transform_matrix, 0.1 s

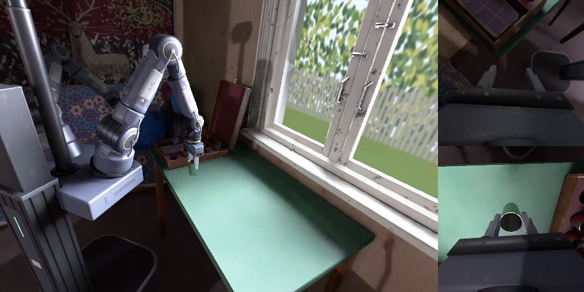R 327 -368 106, -1 0 -100, 58 81 0, 44. L 483 119 134, 1 -57 -82, -100 -2 0, 64. Base. Camera -489 -783 669, 84 30 -45, 36 -93 6
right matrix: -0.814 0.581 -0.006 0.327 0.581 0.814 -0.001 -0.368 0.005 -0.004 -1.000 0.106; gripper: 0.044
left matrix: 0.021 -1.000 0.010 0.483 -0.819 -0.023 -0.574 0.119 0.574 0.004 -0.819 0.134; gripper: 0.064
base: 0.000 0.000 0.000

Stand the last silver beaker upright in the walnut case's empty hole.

right matrix: -0.814 0.581 -0.005 0.329 0.581 0.814 0.000 -0.365 0.004 -0.003 -1.000 0.117; gripper: 0.034
